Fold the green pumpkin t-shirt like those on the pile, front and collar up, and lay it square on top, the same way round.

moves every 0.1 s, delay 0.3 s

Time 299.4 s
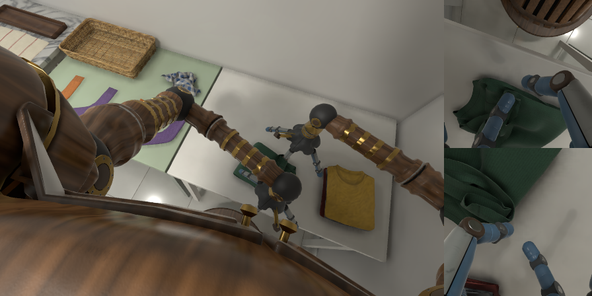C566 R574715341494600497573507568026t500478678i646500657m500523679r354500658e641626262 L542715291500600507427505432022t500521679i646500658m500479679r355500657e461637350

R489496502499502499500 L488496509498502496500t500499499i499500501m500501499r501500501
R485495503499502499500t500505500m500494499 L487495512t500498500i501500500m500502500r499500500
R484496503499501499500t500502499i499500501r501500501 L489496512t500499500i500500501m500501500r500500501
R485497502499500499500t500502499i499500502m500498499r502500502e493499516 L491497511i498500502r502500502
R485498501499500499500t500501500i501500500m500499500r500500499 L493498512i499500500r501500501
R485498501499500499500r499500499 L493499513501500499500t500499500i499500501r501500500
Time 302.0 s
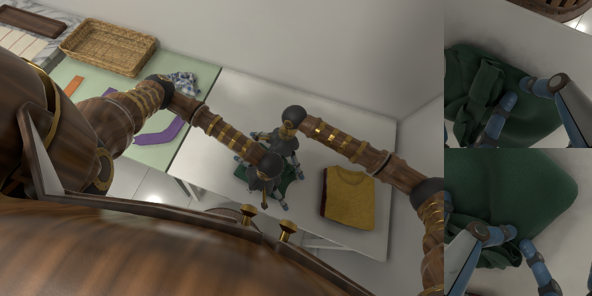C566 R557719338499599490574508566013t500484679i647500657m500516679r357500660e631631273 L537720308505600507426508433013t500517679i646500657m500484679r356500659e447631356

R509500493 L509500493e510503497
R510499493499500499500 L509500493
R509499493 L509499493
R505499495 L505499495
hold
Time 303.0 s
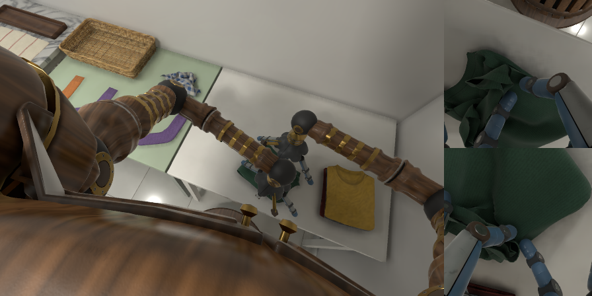C566 R565719333501599489575507566013t500484679i647500657m500516679r357500660e635629267 L545720303505600507426508433013t500517679i646500657m500484679r356500659e455634354

hold
R499497500 L499497500
R499494501 L499495500500501499500
R499493501500501499500 L499495500
R499494500 L499495499500501500500
R499495499500501500500
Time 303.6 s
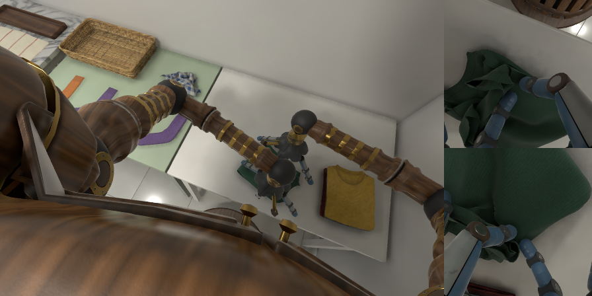C566 R565719333501599489575507566013t500484679i647500657m500516679r357500660e636629267 L545720303505600507426508433013t500517679i646500657m500484679r356500659e455634354

R500497499500501500500 L500498498500501500500
R502498497 L502499497
R505498494500501499500e504496499 L504499495500501500500
R508498492499502499500 L506499494500502500500
R509499491 L507499493
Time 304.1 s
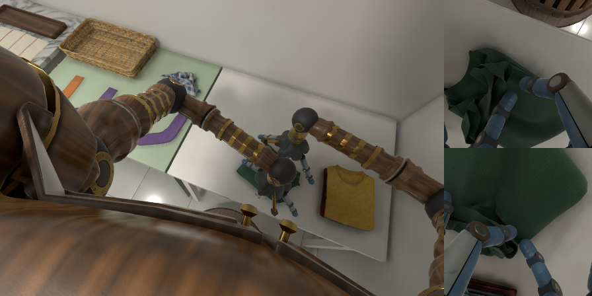C566 R565716333501599489576507565013t500484679i647500657m500516679r357500660e636628267 L545718303505600507425509434013t500517679i646500657m500484679r356500659e455633354

R509499491500501500500 L507499492500501500500
R509499491500501499500 L507499492
R509499491499501499500 L507499493501501499500
R508499492499501499500 L506500494501502499500
R508500492 L506500494
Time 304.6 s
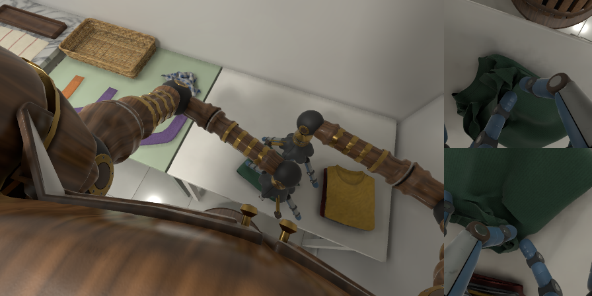C566 R570716329502599488577506563013t500484679i647500657m500516679r357500660e639627263 L549718300505600507423508437013t500517679i646500657m500484679r356500659e460634353

R508500492500502499500 L506500494500501500500e510499499
R508500491 L506500494500501500500
R508501491499501500500 L506500494500501500500
R508501492499501500500e505496495 L506500493500501500500
R507501492 L505501493
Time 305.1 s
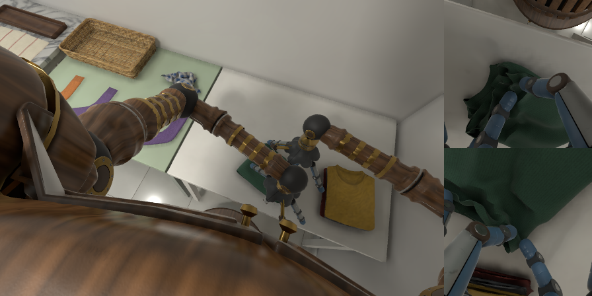C566 R575716325503599488579506561013t500484679i647500657m500516679r357500660e642626258 L553718297506600507422509438013t500517679i646500657m500484679r356500659e465635351

R503500495500501499500 L503501495500501499500
R500500498
Ri499500500
L498499500
Ri501500499
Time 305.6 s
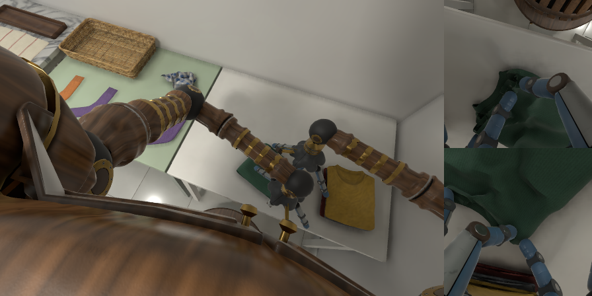C566 R579716321503599487580506560013t500484679i647500657m500516679r357500660e644625254 L556718294506600507421509440013t500517679i646500657m500484679r356500659e469636350

Ri505500496
R500498499500501501500t500494500i505500496m500506500 L498498499t500506500m500494500
R500496500500504501500t500493500i502500498m500508500 L497496499t500507500m500492500
R500494501501507502500t500494500 L496493499500499500500
R500492502501510503500 L494491499500498499500
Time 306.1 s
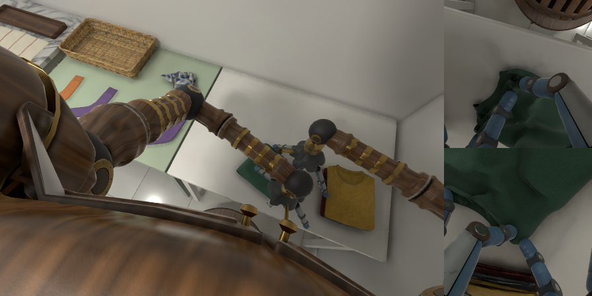C566 R579716321503599487580505560013t500484679i644500659m500516679r357500660e644625254 L556718294506600507421509440013t500517679i646500657m500484679r356500659e469636350

R500492501502511503500i502500498 L494490498501498499500
R500492501502511503500i503500497 L494490498501499499500
R500492501501510503500 L494491498501499499500
R500493501501509503500 L495493499
R499496501501506502500 L496495499
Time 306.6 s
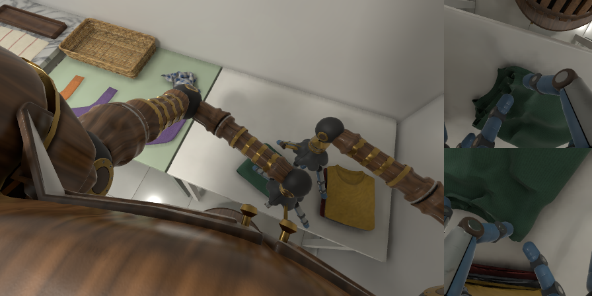C566 R579714322497599488588508548028t500476679i644500660m500524679r357500660e645627249 L554715293507599508422510438028t500524679i646500657m500476679r356500659e467635350

R500498500 Le501497502
hold
hold
hold
R498499500
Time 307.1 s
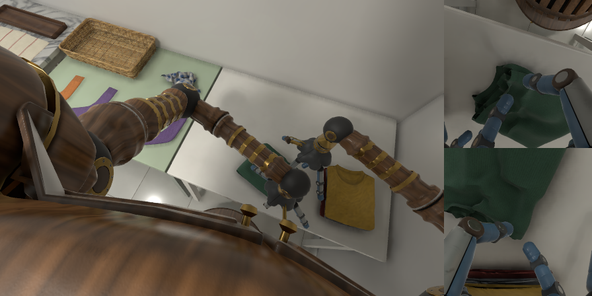C566 R580711323491599491593512536028t500476679i644500660m500524679r357500660e644629244 L553712293508599508423511438028t500524679i646500657m500476679r356500659e466635351

R498499501 L499499500500499499500 B500501499
R498499502 L499499501 B499501497
R498499502500499500500 L498499502500499500500 B499502495
R497499503500498500500 L499499502 B499502494
R497499504 L499500503500498500500 B498503493
R497500505500498499500 L499500504 B498503491
